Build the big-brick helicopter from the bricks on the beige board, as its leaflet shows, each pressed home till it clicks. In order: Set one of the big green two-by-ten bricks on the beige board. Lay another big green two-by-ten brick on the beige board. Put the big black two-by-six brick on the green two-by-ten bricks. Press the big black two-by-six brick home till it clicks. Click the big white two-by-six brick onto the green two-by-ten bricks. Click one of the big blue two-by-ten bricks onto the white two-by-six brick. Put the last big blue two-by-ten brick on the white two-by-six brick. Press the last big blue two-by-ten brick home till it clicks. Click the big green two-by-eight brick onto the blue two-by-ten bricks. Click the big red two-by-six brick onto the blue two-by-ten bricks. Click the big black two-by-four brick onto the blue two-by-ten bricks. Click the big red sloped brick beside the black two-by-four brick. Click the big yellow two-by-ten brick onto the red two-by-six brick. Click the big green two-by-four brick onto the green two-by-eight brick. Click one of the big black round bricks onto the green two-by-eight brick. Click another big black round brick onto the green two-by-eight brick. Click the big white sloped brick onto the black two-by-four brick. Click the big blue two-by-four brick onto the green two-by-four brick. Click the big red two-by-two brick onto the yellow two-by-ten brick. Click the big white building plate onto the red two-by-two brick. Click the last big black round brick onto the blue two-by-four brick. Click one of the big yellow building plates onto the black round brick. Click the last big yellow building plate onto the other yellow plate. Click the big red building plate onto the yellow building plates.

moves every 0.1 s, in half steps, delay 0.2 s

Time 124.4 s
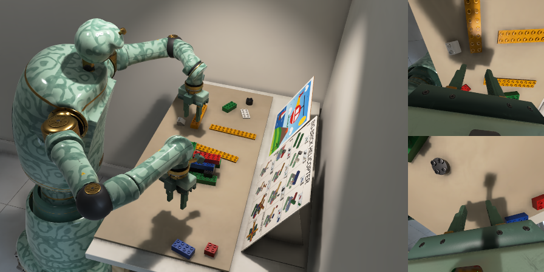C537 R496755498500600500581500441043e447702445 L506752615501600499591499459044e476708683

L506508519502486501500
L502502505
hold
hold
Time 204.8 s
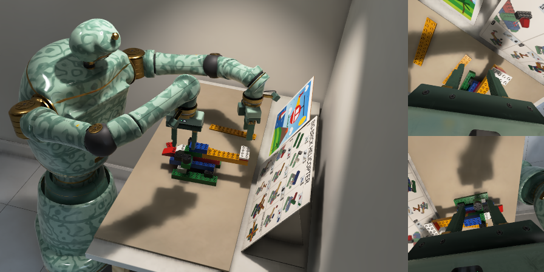C537 R496723526500600500401500517050e438688483 L555731571501600499520499402043e523698635

R442500418 L516500629501448503500
R449498431 L516502629501448503500
R463500450 L518510630502446501500
R479500468500500500500 L519520629502446501500
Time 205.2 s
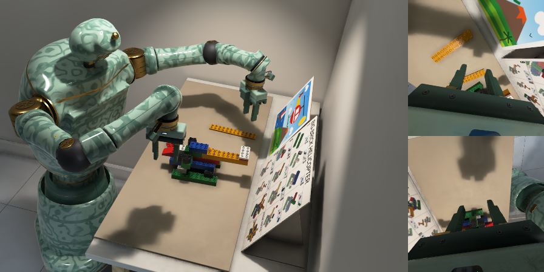C537 R483722507500600500401500517050e424690469 L559731599500600499556499417043e518697658

R490500485 L517532628500448500500
L516540629500448500500
L516544629502448501500
L517548628502448501500
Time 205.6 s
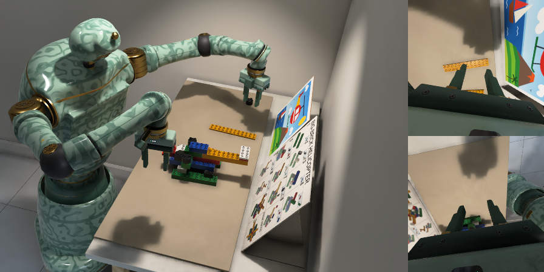C537 R479722501500600500401500516050e420690466 L562736627500600499584499446043e509701676

L518550626500448500500
L517548623500450500500
L512544607500458500500
L510538583501466498500
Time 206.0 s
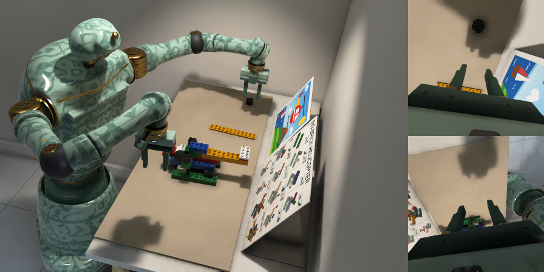C537 R479722501500600500401500517050e420690466 L566747655500600499599500484043e501704687

L507526549501480498500
L502516522501492498500
L501508507
hold
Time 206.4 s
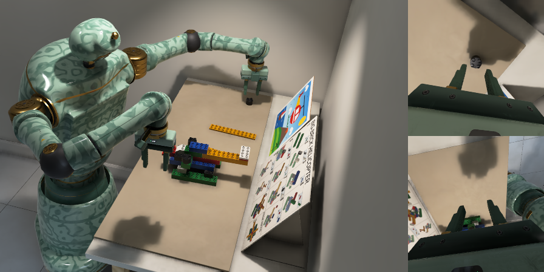C537 R479722501500600500401500517050e420690466 L568755671500600499600500505043e498705689

hold
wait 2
L496498498
L496496498
hold
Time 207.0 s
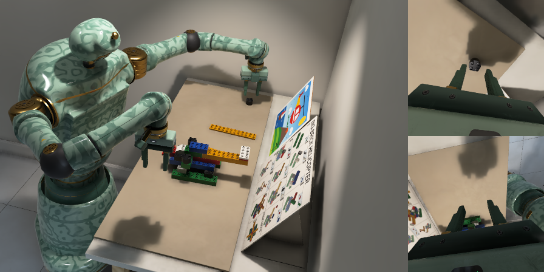C537 R479722501500600500401500517050e420690466 L568755671501600500600499505043e498705690

L498498499
hold
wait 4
L498510499502498501500
L498522499
